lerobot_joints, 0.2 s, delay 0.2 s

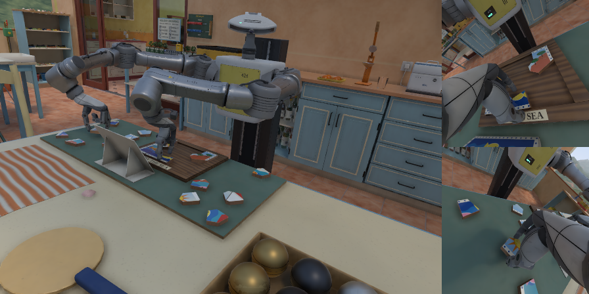R joints 84 58 -81 68 135 -99 -110, 642 -321 48, -1 2 -100, -74 67 2, 29, tips 13 18 134, 16 79 136, 7 47 74, -11 45 66. L joints 84 32 -65 74 120 -101 -97, 628 50 52, 6 2 -100, 94 33 7, 34, tips 13 -14 134, 17 -83 135, 6 -47 80, -11 -43 71. Torso joints 527. Base. Camera 1250 690 444, -77 -52 -37, -58 81 8
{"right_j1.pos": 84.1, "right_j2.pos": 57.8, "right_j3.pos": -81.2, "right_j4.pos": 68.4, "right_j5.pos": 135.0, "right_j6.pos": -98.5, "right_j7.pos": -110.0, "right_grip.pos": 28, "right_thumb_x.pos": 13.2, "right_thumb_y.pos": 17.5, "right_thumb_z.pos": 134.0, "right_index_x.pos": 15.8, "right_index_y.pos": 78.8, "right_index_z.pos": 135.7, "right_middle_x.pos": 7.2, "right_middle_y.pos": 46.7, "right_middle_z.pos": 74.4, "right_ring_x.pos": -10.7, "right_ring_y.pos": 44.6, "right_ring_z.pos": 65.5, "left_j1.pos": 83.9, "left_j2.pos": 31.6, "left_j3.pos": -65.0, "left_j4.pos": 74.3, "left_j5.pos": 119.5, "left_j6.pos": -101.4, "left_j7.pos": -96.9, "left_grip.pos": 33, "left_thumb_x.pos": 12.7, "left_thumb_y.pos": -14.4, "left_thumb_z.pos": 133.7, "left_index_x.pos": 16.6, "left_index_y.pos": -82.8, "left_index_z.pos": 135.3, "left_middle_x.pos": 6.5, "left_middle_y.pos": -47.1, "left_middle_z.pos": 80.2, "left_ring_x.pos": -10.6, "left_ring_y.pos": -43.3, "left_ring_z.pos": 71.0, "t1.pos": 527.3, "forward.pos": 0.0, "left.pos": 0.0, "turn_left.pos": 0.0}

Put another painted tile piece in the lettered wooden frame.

{"right_j1.pos": 86.6, "right_j2.pos": 64.7, "right_j3.pos": -81.5, "right_j4.pos": 81.8, "right_j5.pos": 138.4, "right_j6.pos": -84.3, "right_j7.pos": -89.6, "right_grip.pos": 14, "right_thumb_x.pos": 13.1, "right_thumb_y.pos": 22.5, "right_thumb_z.pos": 133.5, "right_index_x.pos": 16.1, "right_index_y.pos": 73.8, "right_index_z.pos": 135.0, "right_middle_x.pos": 7.2, "right_middle_y.pos": 47.1, "right_middle_z.pos": 73.9, "right_ring_x.pos": -10.7, "right_ring_y.pos": 44.1, "right_ring_z.pos": 66.0, "left_j1.pos": 82.8, "left_j2.pos": 40.4, "left_j3.pos": -64.5, "left_j4.pos": 84.1, "left_j5.pos": 123.5, "left_j6.pos": -96.3, "left_j7.pos": -88.0, "left_grip.pos": 37, "left_thumb_x.pos": 12.4, "left_thumb_y.pos": -12.9, "left_thumb_z.pos": 133.8, "left_index_x.pos": 16.6, "left_index_y.pos": -88.1, "left_index_z.pos": 135.3, "left_middle_x.pos": 6.5, "left_middle_y.pos": -47.2, "left_middle_z.pos": 80.5, "left_ring_x.pos": -10.6, "left_ring_y.pos": -43.4, "left_ring_z.pos": 70.5, "t1.pos": 527.7, "forward.pos": 0.0, "left.pos": 0.0, "turn_left.pos": 0.0}
